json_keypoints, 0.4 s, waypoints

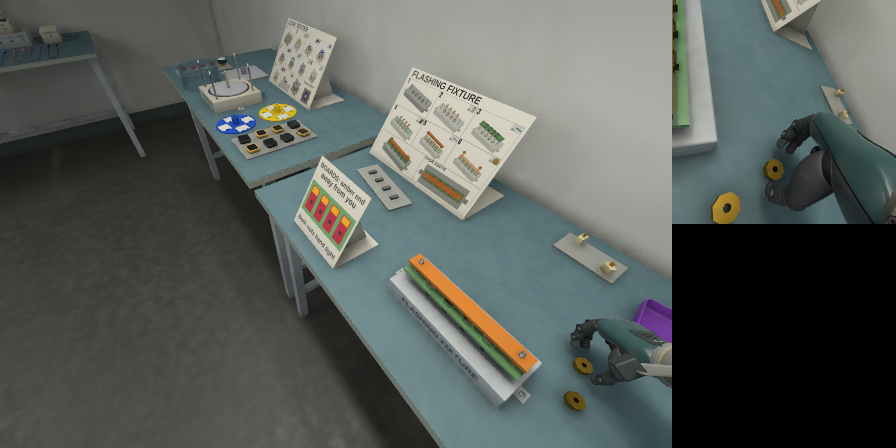R 508 -284 41, 0 0 -100, 95 31 0, 46, tips 15 16 125, 24 77 126, 6 78 125, -10 40 65, -21 38 59. Base. Camera 125 30 596, 63 31 -71, 44 -90 0
{"arm": {"points": [508.7, -283.7, 161.0, 476.8, -294.5, 41.1, 540.1, -274.1, 40.9], "thumb": [14.9, 16.0, 124.7], "index": [24.1, 77.1, 125.6], "middle": [6.0, 77.6, 125.5], "ring": [-9.8, 40.4, 65.3], "little": [-21.3, 38.3, 58.6]}, "base": [0.0, 0.0, 0.000]}

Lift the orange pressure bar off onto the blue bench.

{"arm": {"points": [497.4, -164.8, 231.5, 466.1, -161.4, 111.1, 532.0, -170.0, 112.0], "thumb": [15.0, 15.9, 124.7], "index": [24.0, 77.2, 125.5], "middle": [6.0, 77.9, 125.4], "ring": [-9.9, 40.3, 65.5], "little": [-21.2, 39.2, 59.5]}, "base": [-0.1, 0.1, 0.000]}
